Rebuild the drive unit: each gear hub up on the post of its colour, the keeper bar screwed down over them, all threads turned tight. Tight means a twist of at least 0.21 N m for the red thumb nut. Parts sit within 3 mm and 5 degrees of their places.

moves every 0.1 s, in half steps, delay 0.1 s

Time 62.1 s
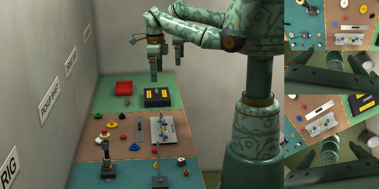C522 R539624647500600501521499598110e609583657 L511620590500600500522500598110e575580558

hold
Le496500491
Le488500477
L500498500e482500469
Le489500478
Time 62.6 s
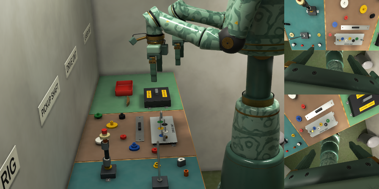C522 R539624647500600501521499598110e609583657 L511620590499600500522500598110e573580554

hold
hold
hold
Re498500511
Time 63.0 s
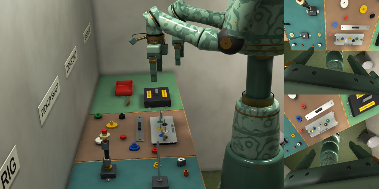C522 R539624647500600501521499598110e609583657 L511620590500600500522500598110e572580553

Re496500531
Re493500538
hold
R501498502
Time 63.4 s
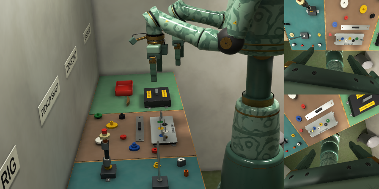C522 R539624647500600501521499598110e608583663 L511620590500600500522500598110e572580553

hold
hold
hold
hold
B500499503
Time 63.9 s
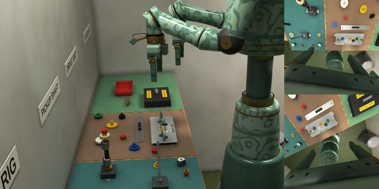C522 R539624647500600501521499598110e608583663 L511620590500600500522500598110e572580553

B499498510
B499497519
B499496528
B498494535
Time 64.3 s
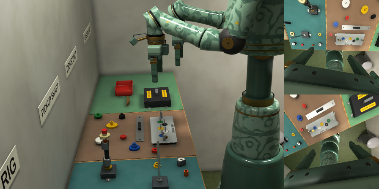C522 R538624645500600501517499599110e605583663 L512620586500600500518500598110e576580552

B498492543
B498491550
B497490557
B497489563
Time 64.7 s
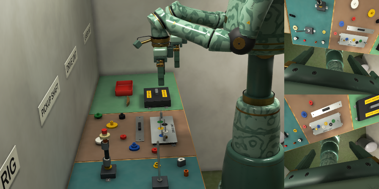C522 R534624637500600501503499600110e598583665 L517620576500600500504500600110e585580551

B497489568
B497488572
B497487576
B497486579
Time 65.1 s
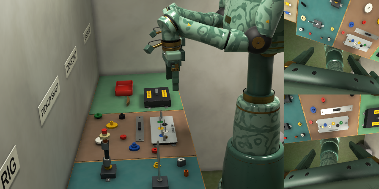C522 R531624624500600501482499598110e587583665 L527620561500600500483500599110e599580551

B497486580
B496486581
B496486581
B497486581
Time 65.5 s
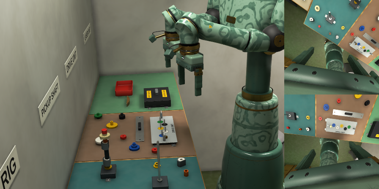C522 R530624609500600501458499591110e574583662 L542620547500600500459500591110e615580555

B497486579
B497487576
B497487573
B497488569
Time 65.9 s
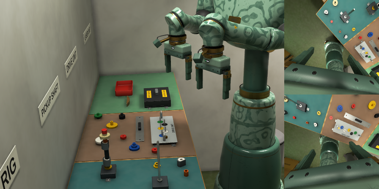C522 R533624595500600501438499579110e564583657 L559620537500600500439500579110e628580562

B497489563
B497490557
B498491551
B498493544
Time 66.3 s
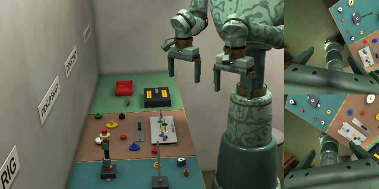C522 R538624584499600501424499565110e556583652 L574620532500600500425500566110e637580569

R500500500 B498494536
B498495528
B499497519
B500498511
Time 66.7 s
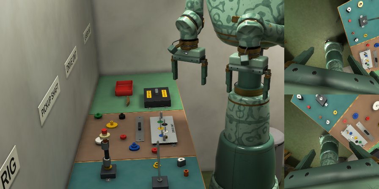C522 R541624579499600500418499557110e553583648 L583620531500600500419500558110e641580574

hold
hold
hold
hold
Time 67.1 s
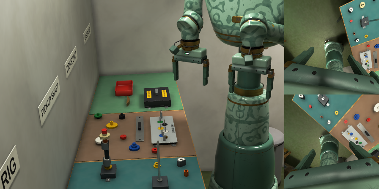C522 R542624578499600500417499556110e553583648 L584620531500600500418500557110e641580574

R474504525500508500494
R441508549499518498486
R419510568499526498500
R407512579500530500491
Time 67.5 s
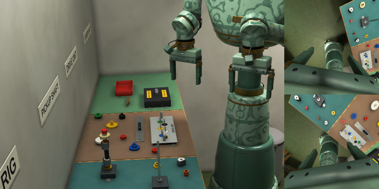C522 R533625585500600500423500564096e550584656 L584620531500600500418500557110e641580574

R404514582500530500500
R401514581500532500492e459490563
R403514580500532500500
R402514583500530500492
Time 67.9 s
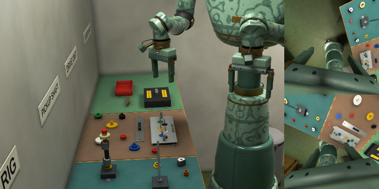C522 R512628603500600500440500580079e542582669 L584620531500600500418500557110e641580574

R402514583501530502500
R402512583501532502491
R402512583501532502500
R404512582500530500492
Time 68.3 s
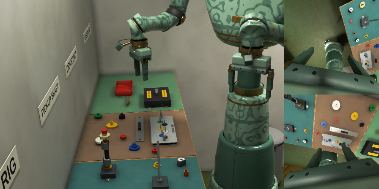C522 R491631621500600500461500592062e534578678 L584620531500600500418500557110e641580574

R404512582500530500500
R402512583501532502492
R404512579500530503500
R411512574500528503496
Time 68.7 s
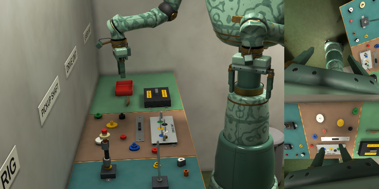C522 R469634639501600500483500599046e525573682 L584620531500600500418500557110e641580574

R430510560501522502500
R449506543501516502500
R474504522
R493504508
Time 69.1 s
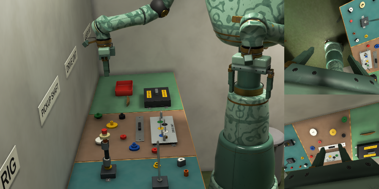C522 R455636651500600500498500600042e519570682 L584620531500600500418500557110e641580574

R501504502
hold
R502500499500500500500
hold
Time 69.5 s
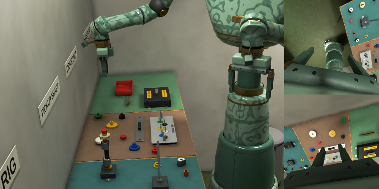C522 R455637651500600500498500600042e519570682 L584620531500600500418500557110e641580574

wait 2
R500502500 L500502500
R500508500e500512497 L500508500e500510500
R500518500e500522500 L500518500e500522500
R502530499e498530504 L503530500e498532501
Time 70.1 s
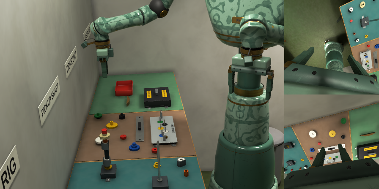C522 R455640651500600500498500600042e519572681 L584622531500600500418500557110e641582574

R501538502e498534504 L500538500e500538500
R501546502e498538501 L500546500e503540498
R500548500e497538500 L500548500e505540496
R500542500e498538501 L503544500e503540500
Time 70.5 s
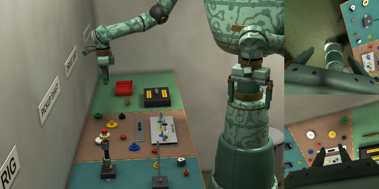C522 R455649651500600500498500600042e519580682 L584632531500600500418500557110e641591573

R500538500e498538501 L502540499e500540500
R501540502e498538501 L500540500e500540500
R501538502e498538504 L501538502e500540500
R500538500e498538504 L501538502e500540500
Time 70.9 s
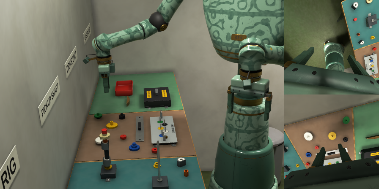C522 R455658651500600500498500600042e518588682 L584641531500600500418500557110e642599573

R500540500e498540501 L500540500e500540500
R502540499e498540501 L502540499e500540500
R502540499e498538501 L502540499e500540500
R500538500e497538502 L500538500e500540500
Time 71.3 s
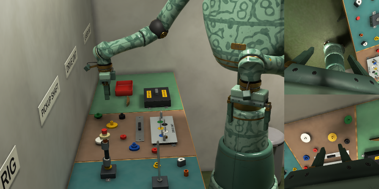C522 R455667651500600500498500600042e518597683 L584650531500600500418500557110e642608573

R501538502e497538502 L500538500e500542500
R501536502e498538504 L501538502e498542501
R500536500e497538502 L501538502e498542501
R500540500e497538502 L500540500e500542500
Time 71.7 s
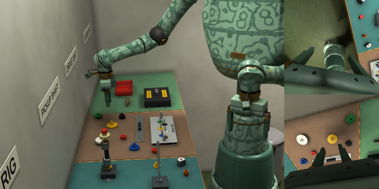C522 R455676651500600500498500600042e518605683 L584659531500600500418500557110e641618574

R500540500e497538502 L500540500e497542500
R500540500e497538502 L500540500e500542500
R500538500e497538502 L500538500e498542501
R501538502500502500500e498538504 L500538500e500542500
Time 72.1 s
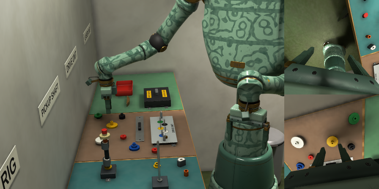C522 R455685651500600500498500600042e517614684 L584668531500600500418500557110e641627574

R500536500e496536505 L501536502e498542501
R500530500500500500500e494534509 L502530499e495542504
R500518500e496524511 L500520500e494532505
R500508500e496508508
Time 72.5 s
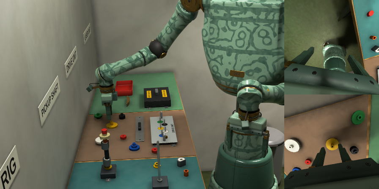C522 R455691651500600500498500600042e516621686 L584674531500600500418500557110e640635574

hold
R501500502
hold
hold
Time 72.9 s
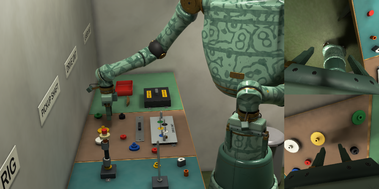C522 R455691651500600500498500600042e516621686 L584674531500600500418500557110e640636574

R488500477
R475498454
R472496449
R477496455
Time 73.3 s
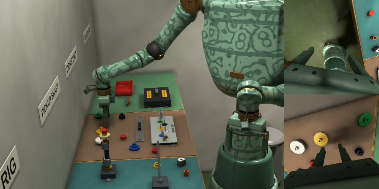C522 R451691644500600500499500600042e512621679 L584674531500600500418500557110e640636574

R486500475
R497504492
hold
hold
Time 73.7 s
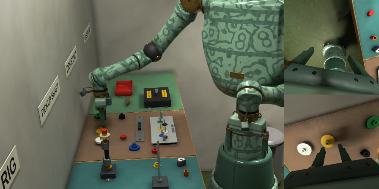C522 R449692640500600500498500600042e510620675 L584674531500600500418500557110e640636574

hold
R496502495
R492506489
R489510486
R489516488501500502492
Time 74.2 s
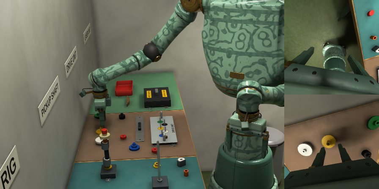C522 R448693639500600500499500600042e508620672 L584674531500600500418500557110e640636574

R492526493
R496532498500500500484
R500528500
R500520500
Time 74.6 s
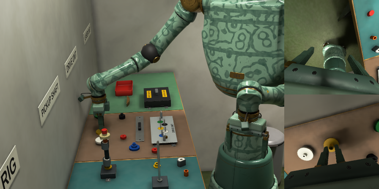C522 R446699637500600500499500600019e507620667 L584674531500600500418500557110e640636574

R502514499
R500510500
hold
hold
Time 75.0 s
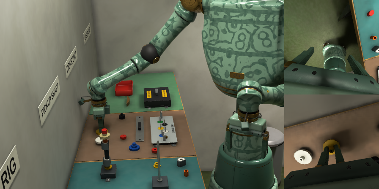C522 R446701637500600500499500600019e507620666 L584674531500600500418500557110e640636574

hold
R500504500500500500481
hold
R500504500498500501500
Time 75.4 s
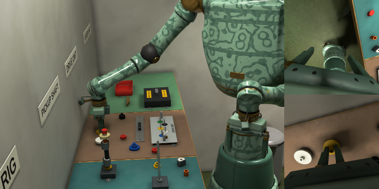C522 R446701637500600500499500600013e507620665 L584674531500600500418500557110e640636574

R501504502
hold
hold
R501472502
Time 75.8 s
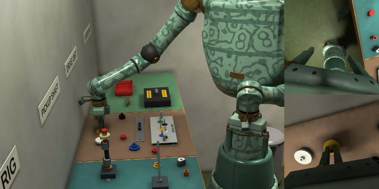C522 R446701637500600500499500600013e507620666 L584674531500600500418500557110e640636574

R506440501
R524424499
R550428497
R578454494500500497500
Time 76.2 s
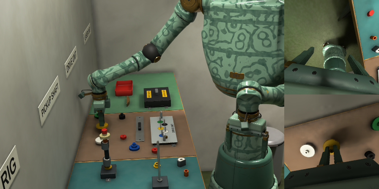C522 R450689637499600500499500600013e511621676 L584674531500600500418500557110e640636574

R598484494
R605498494
R608500494
R605500494
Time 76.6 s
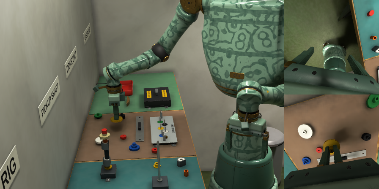C522 R470685635499600500499500600013e524625687 L584674531500600500418500557110e640636574

R605500494e563514531
R608500494e565512527
R608500494e564508525
R605502494e563506521
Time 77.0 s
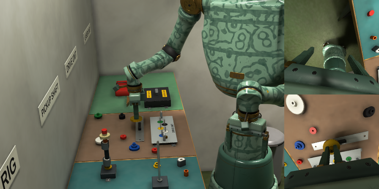C522 R493685634499600500499500600013e537628693 L584674531500600500418500557110e640635574

R598504494
R576510495
R549518496
R523516498
